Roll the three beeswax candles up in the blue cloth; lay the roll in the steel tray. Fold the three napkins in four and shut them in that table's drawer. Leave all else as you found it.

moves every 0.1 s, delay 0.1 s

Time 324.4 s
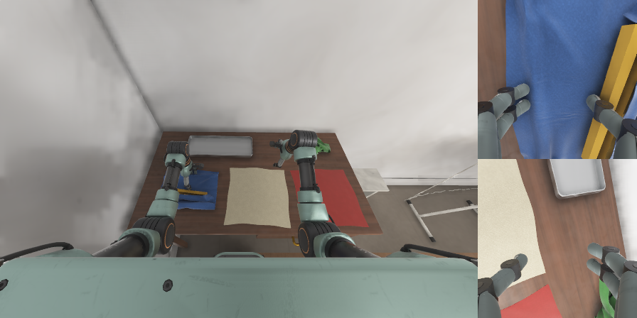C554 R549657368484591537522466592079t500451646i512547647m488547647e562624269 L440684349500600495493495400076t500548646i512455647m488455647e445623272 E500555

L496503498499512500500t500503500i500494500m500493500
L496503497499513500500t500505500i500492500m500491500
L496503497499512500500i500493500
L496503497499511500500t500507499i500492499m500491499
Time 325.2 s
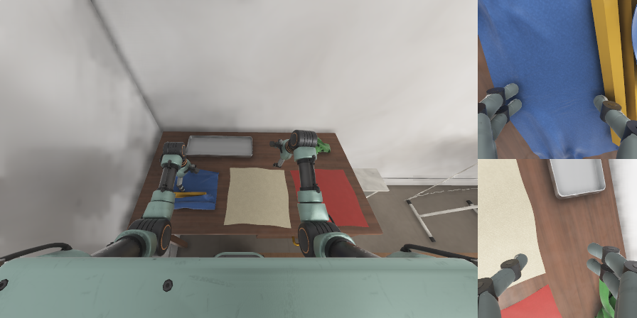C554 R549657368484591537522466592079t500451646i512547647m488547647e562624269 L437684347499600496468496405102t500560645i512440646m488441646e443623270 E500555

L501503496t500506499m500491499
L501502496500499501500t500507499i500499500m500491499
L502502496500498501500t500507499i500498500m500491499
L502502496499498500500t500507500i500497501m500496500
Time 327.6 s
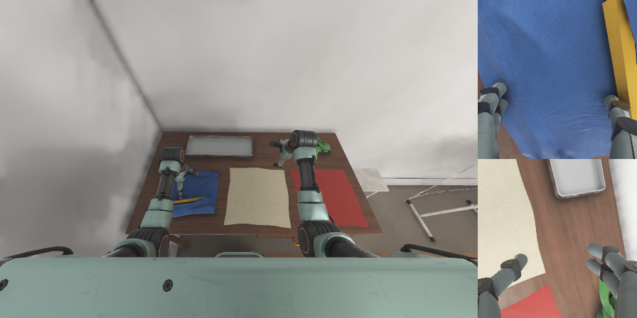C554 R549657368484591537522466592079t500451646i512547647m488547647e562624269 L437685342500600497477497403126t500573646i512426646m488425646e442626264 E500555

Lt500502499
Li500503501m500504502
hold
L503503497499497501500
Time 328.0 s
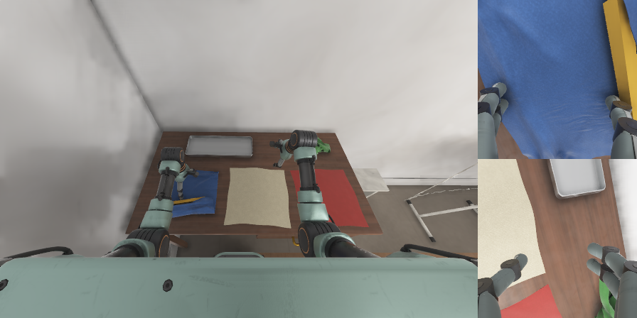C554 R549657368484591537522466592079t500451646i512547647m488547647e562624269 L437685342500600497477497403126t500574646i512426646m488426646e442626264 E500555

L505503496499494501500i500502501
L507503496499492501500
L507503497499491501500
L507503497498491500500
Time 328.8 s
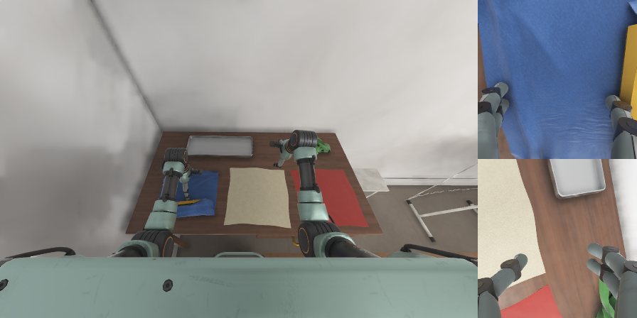C554 R549657368484591537522466592079t500451646i512547647m488547647e562624269 L441685341500600498503498400126t500574646i512427647m488427647e445626263 E500555

L508503498498491500500m500502501
L507503499498491501500i500501500
L507504499498491501500i500501499
L507504499499491500500
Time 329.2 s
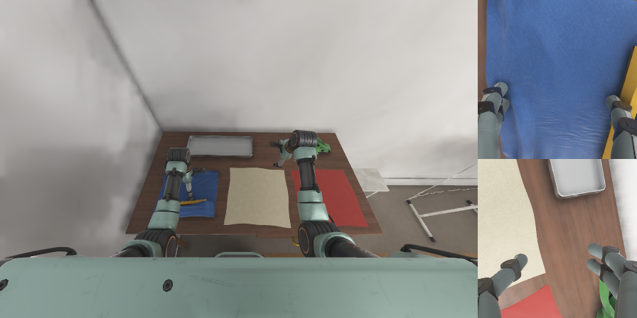C554 R549657368484591537522466592079t500451646i512547647m488547647e562624269 L443685342500600497515498401126t500574646i512427647m488427647e447626264 E500555

L507503499499491500500
L506503499498494500500i500499500m500502501
Lm500502501
hold
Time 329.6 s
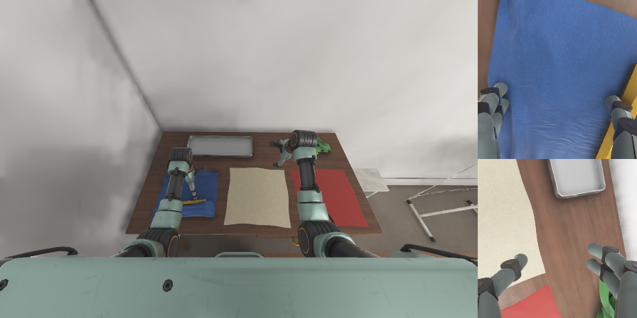C554 R549657368484591537522466592079t500451646i512547647m488547647e562624269 L445685342500600497523497403126t500575646i512426646m488426647e449626264 E500555

hold
L501500499499500500500
L501499500
L502497501
L502495501
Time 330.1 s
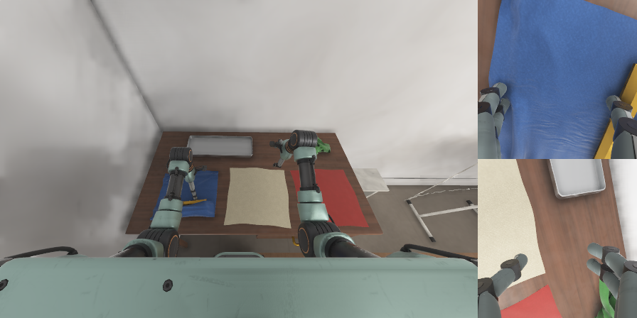C555 R549657368484592537522466592079t500451646i512547647m488547647e562624269 L445683342500600497523497403126t500575646i512426647m488428648e449626264 E500555

L502494500m500499500
L501493500m500498499
L500492500501503499500
L498491499502505498500
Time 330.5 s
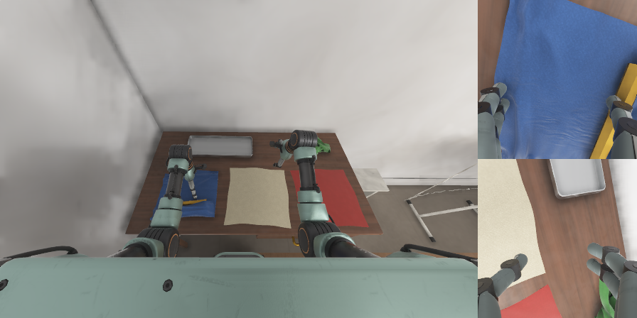C555 R549657368484591537522466592079t500451646i512547647m488547647e562624269 L445680343501600497521497402126t500575646i512426647m488426647e448625265 E500555

L495489497502506498500
L492487497502506499500
L490487497502505499500
L489487496501505498500
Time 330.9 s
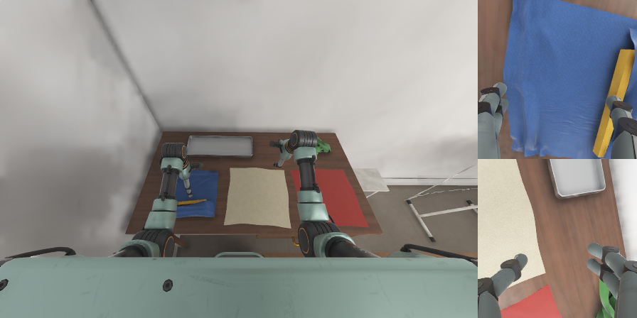C554 R549657368484591537522466592079t500451646i512547647m488547647e562624269 L441674342503600500513500401126t500575646i512426647m488426647e444626263 E500555

L487488497501505499500
L486489497502505499500
L487491498502505499500
L487493498501504499500
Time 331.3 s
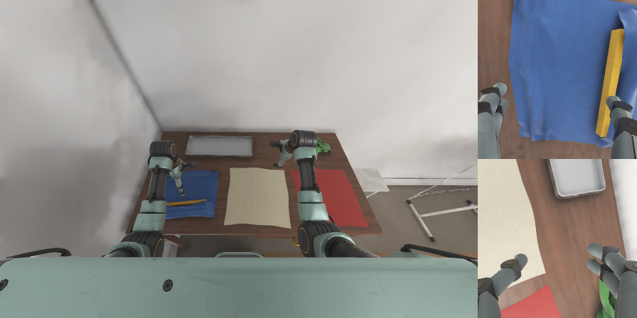C555 R549657368484592537522466592079t500451646i512547647m488547647e562624269 L435670341505600502506502400126t500575646i512426647m488426647e437626261 E500555

L487496499500503498500
L486498499500502497500
L485498500500501496500
L484498499499501496500
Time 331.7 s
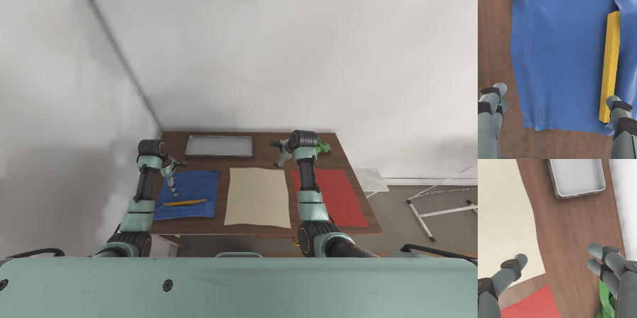C555 R549657368484591537522466592079t500451646i512547647m488547647e562624269 L427668341510599502503501400126t500575646i512426647m488426647e427624261 E500555

L484498499499501497500
L484499499500501497500
L483499500500501497500
L483499499499500497500
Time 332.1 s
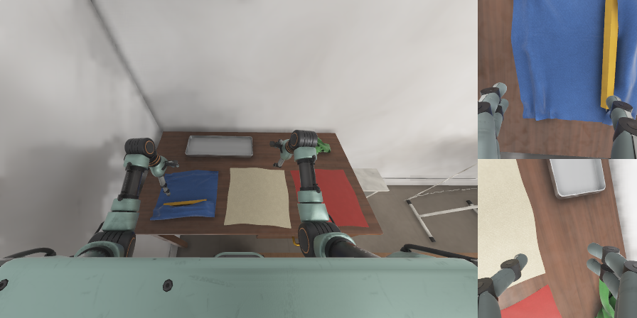C555 R549657368484591537522466592079t500451646i512547647m488547647e563624269 L420667341514599501501501400126t500575646i512426647m488426647e418621262 E500555

L483499499499500497500
L484500499499501497500
L486500499500501497500
L488499499500501498500
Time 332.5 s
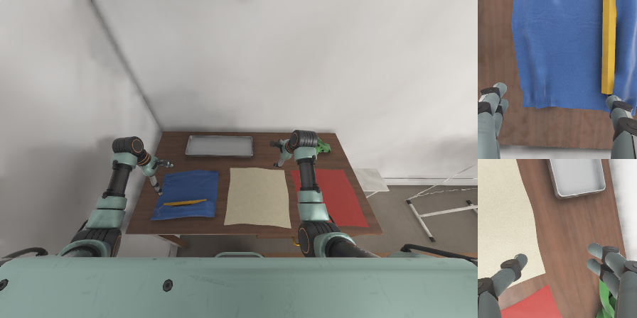C555 R549657368484592537522466592079t500451646i512547647m488547647e563624269 L413667341519598500501500400126t500575646i512426647m488426647e411618262 E500555

L489499499
L491499499500500498500
L496500499
hold
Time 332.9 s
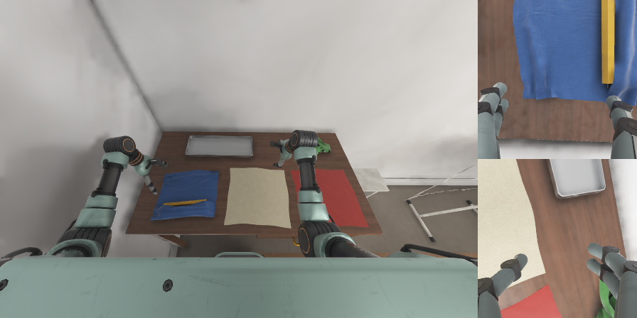C555 R549657368484591537522466592079t500451646i512547647m488547647e563624269 L408667341522598499501499400126t500575646i512426647m488426647e407615262 E500555

hold
L502500499
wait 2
L502500499
L504500500 B500501501
L508500501500501500500 B500503502
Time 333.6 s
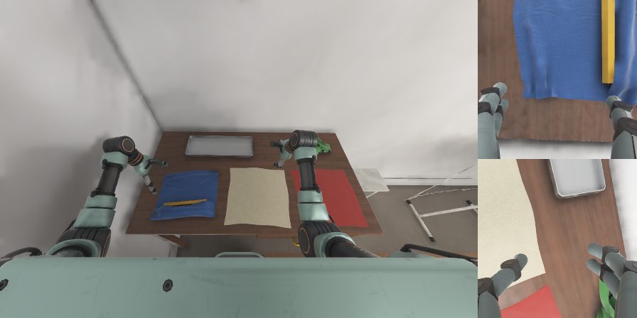C555 R549657368484591537522466592079t500451646i512547647m488547647e563624269 L409666341522598499501499400126t500575646i512426647m488426647e407616262 E500555

L510501502 B499505504
L512501503500502500500 B499507505
L513501503 B499508506
L517500504 B499509507
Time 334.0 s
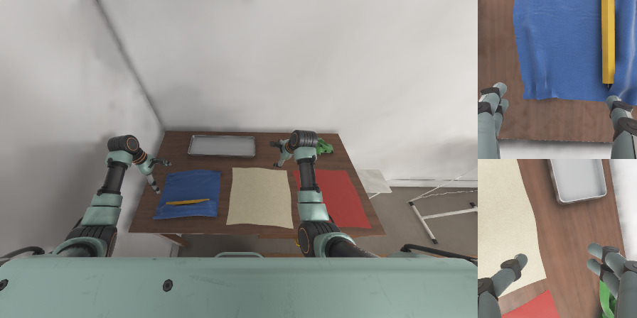C554 R549657368484591537522466592079t500451646i512547647m488547647e563624269 L414667343522598499498499400126t500575646i512426647m488426647e412617265 E500555

L519500505500502501500 B499510507
L522500506 B499512508
L523500506500502500500 B499513510
L523501506499502500500 B498513511
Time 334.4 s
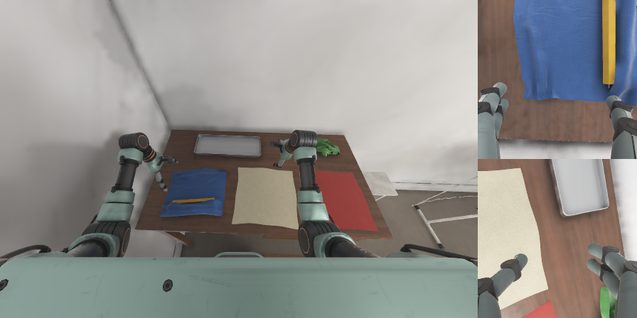C554 R549657368484591537522466592079t500451646i512547647m488547647e564624269 L423667347521598498496499400126t500575646i512426647m488426647e420619269 E500555

L526501508500503500500 B498515512
L528501508500503500500 B498516511
L529501508500502500500 B498516511
L528500506500502500500 B498515511
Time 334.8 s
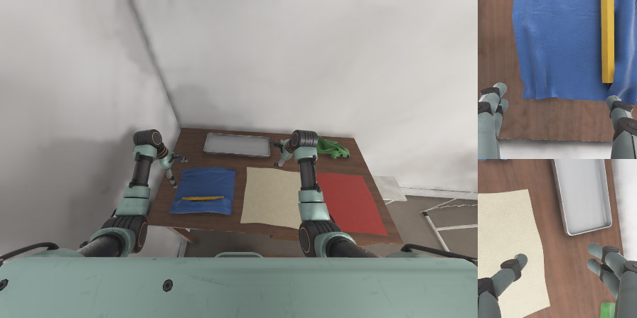C555 R550658368484592537522467592079t500451646i512547647m488547647e564624267 L434667349521598497493499400126t500575646i512426647m488426647e430620271 E500555

L528499503500503500500 B499515512
L529499503501503500500 B498516512
L528500506501503500500 B498516512
L525501506500502500500 B498515511
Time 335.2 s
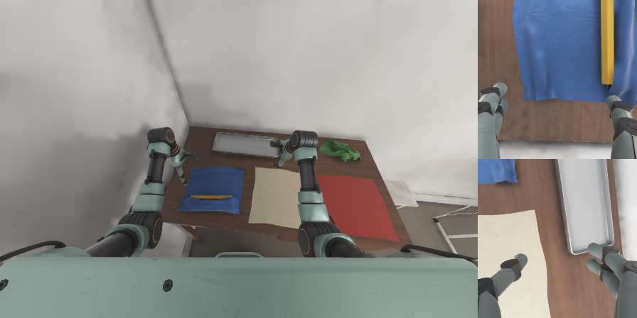C555 R548657367484591537522466592079t500451646i512547647m488547647e560624266 L444666351521598497488499401126t500575646i512426647m488426647e436620273 E500555

L524500504500502500500 B498514511
L522498500500502500500 B498514512
L522497499501502500500 B498514511
L523499501501503500500 B498514510
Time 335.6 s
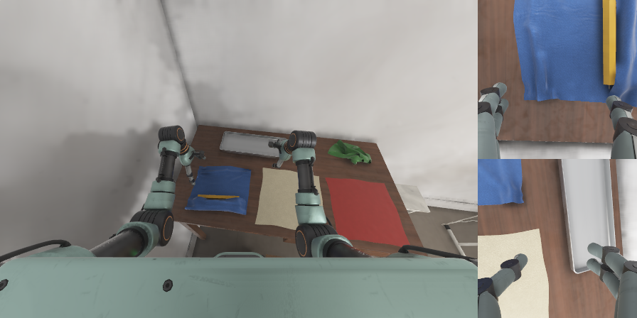C555 R546657365484591537521466592079t500451646i512547647m488547647e557624264 L453666352521598496486499401126t500575646i512426647m488426647e443620273 E500555

L523500504 B498513510
L520501505500502500500 B499510510
L518501505 B499508509
L514501504500501500500 B499507507
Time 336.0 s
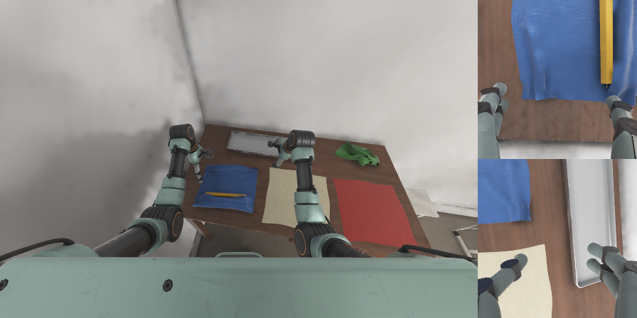C555 R544657367484591537522466592079t500451646i512547647m488547647e555623267 L461666356521598496482499402126t500575646i512426647m488426647e447618278 E500555

L511500502500501500500 B499507505
L509499501 B500506504
L507499501 B500505503
L504500501
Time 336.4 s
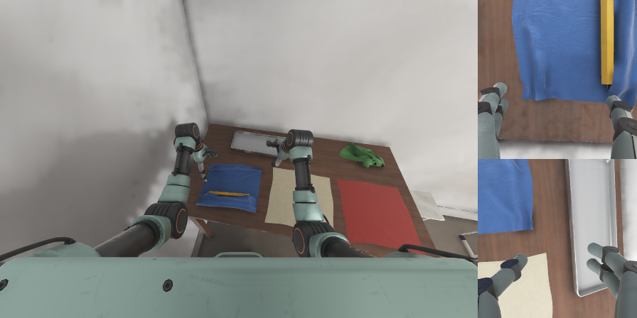C554 R543657368484591537522466592079t500451646i512547647m488547647e553623269 L463666357521598495482499402126t500575646i512426647m488426647e448617281 E500555

L502500501500501500500
L501499499
L501498498500500500500
hold
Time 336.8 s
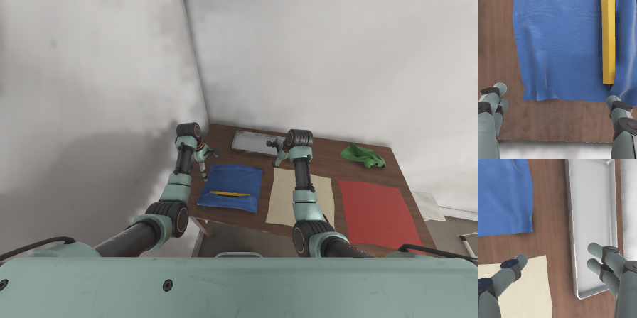C555 R543657368484591537522466592079t500451646i512547647m488547647e552623269 L464666357521598495481499402126t500575646i512426647m488426647e449616281 E500555

hold
hold
hold
hold
R497502496499500501500t500497500i500503500m500503500 L500500499
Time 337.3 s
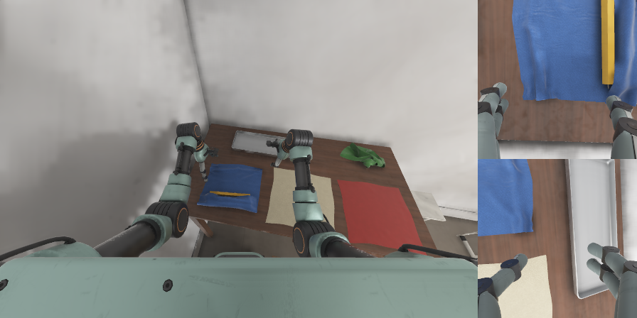C555 R543657368484591537522466592079t500451646i512547647m488547647e553623269 L464666357521598495481499402126t500575646i512426647m488426647e449616281 E500555

R494505493498500502500t500489500i500512500m500512500 L500502498500500501500
R491506490497499502500t500483500i500519500m500519500 L500503498
R490507489496499502500t500477499i500522500m500518500 L500504498500500501500
R489508489496500503500m500513500 L500504498
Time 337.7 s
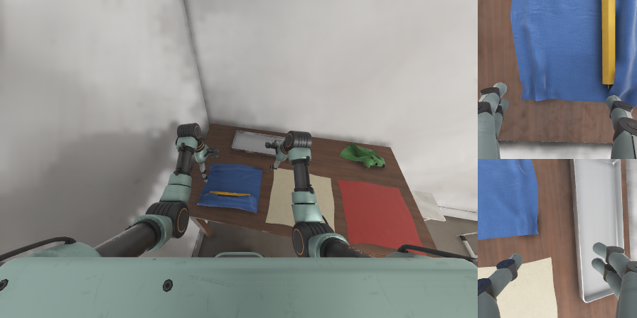C555 R540660365482592534522470593106t500438646i512562647m488562647e551623267 L464668357520598495481499402126t500575646i512426647m488426647e449617281 E500555

R489509489496500503500i500508499m500509499 L500504498501500501500
R489509489496499503500t500497500 L500504498501500502500
R489509488496499503500i500501500 L500505498
R489509488495499504500 L500505498500500501500
